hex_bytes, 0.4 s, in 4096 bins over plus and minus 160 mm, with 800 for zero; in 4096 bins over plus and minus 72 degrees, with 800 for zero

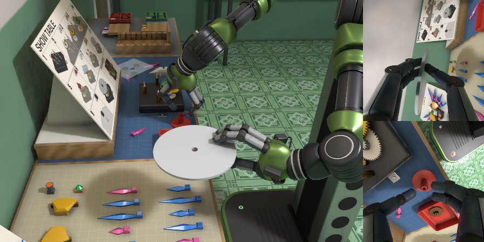R 9 583 920, 0 100 0, 91 0 -42, 26, tips 0 -22 129, 12 21 130, -12 21 130. L 89 448 602, -91 -17 37, -16 98 7, 0, tips 0 9 144, 12 -7 146, -12 -6 146. Base. Camera 625, 1 56 83, 100 -2 0

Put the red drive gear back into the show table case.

80580A91F7FB7FB801CB8800800800800800800800800800800800800800800800FFF800800800800800800800800800800800800
